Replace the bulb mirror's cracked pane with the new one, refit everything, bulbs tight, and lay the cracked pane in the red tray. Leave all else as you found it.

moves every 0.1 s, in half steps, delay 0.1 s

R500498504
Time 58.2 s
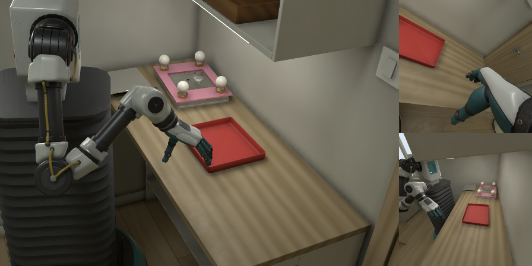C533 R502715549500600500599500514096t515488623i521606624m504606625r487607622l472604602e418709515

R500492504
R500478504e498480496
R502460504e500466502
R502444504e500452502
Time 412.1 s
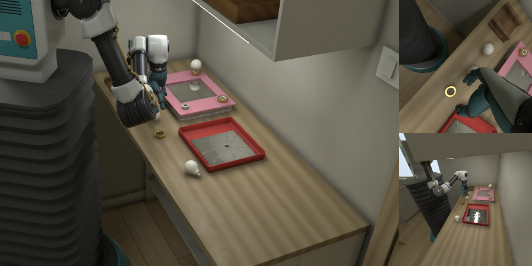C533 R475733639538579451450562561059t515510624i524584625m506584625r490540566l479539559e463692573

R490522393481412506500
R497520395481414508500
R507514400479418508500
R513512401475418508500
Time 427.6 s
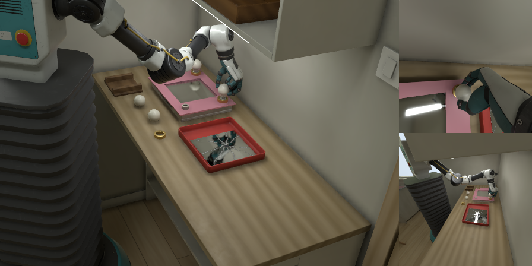C533 R536731686464593513587538469035t516522624i524573626m506573626r490543556l478542551e482678621

Rt500498500i500502500m500502500
Rt500497500i500504500m500504500
Rt500491500i500509500m500509500r500499502l500499501
Rt500490500m500508499r500498504l500498504
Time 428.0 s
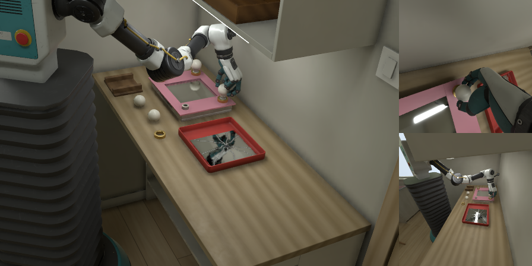C533 R536731686466593516585537462044t515518624i524578626m506577626r490543556l478542551e481678622

Rt500493500i500504499m500505499r500497505l501497504
Rt500498500m500501499r500499506l501499505
Ri500499500m500499500
Rr500500504l500500503
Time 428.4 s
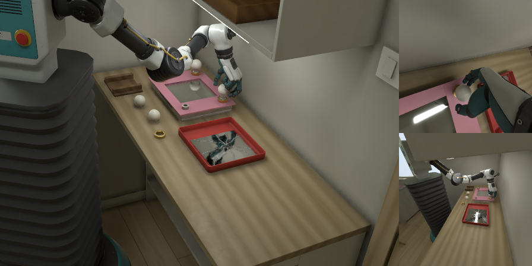C533 R536731686466593515585537462055t515512624i524582625m506582625r490541563l478540556e481678622

R498498500
Rr500500502l500500502
hold
Rr500500501l501500501
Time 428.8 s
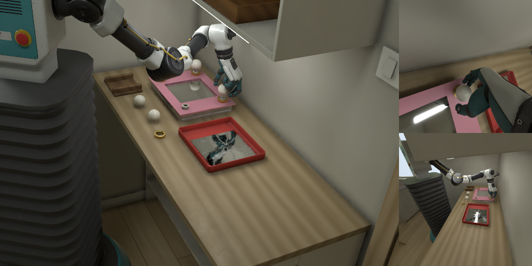C533 R536731686466593515585537462054t515512624i524582626m506581625r490541565l478540559e481678623

hold
R498496498500494500500
R498496500500456500500
R498496502500410500500
R498496504500380500500
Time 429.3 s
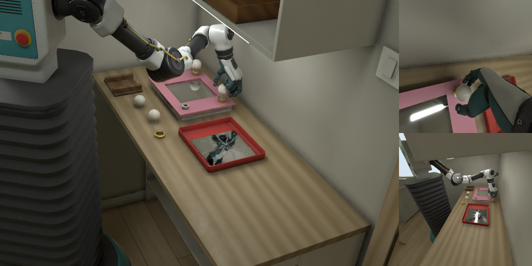C533 R536731686463593506592538486054t515512624i524582626m506581625r490540566l479539559e482678620

R498496504500372500500
R496496504500372500500
R496496504500376500500
R494496503500378500500
